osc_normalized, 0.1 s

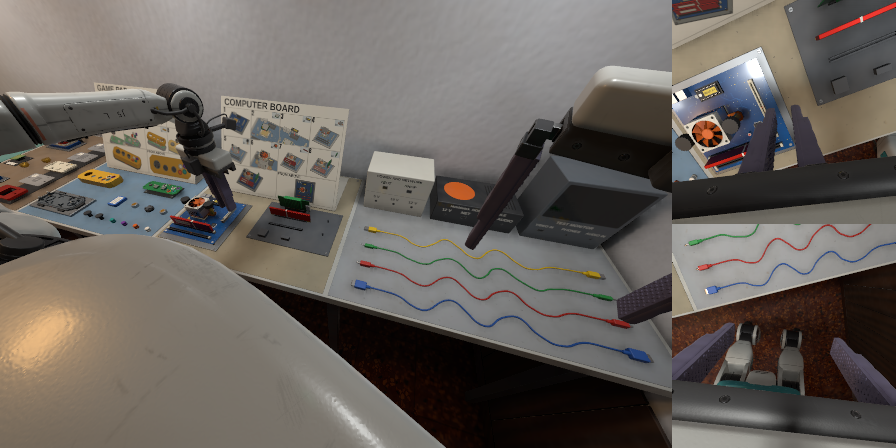R 370 -46 296, 0 0 -100, 0 -100 0, 128. L 318 574 85, 0 0 -100, 15 -99 0, 20. Head 38 46. Camera 133 49 497, 54 42 -73, 61 -79 0

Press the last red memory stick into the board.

[0.000, 0.000, 0.000, 0.000, 0.000, 0.000, -1.00, 0.073, -0.063, 0.000, -0.005, -0.002, 0.264, 0.69, 0.000, 0.000]
